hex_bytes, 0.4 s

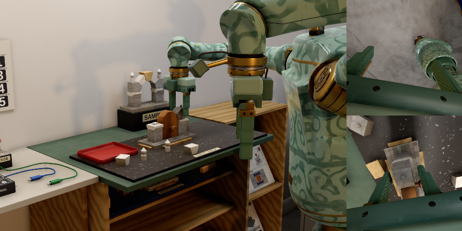R 20 364 1600, 0 100 0, 71 0 -70, 50. L 124 239 808, 0 100 0, 8 0 100, 110. Base. Camera 468, 0 23 97, 100 0 0

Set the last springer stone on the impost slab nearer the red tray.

8457D56407FE7FF7808AD800800800800800800000800800800
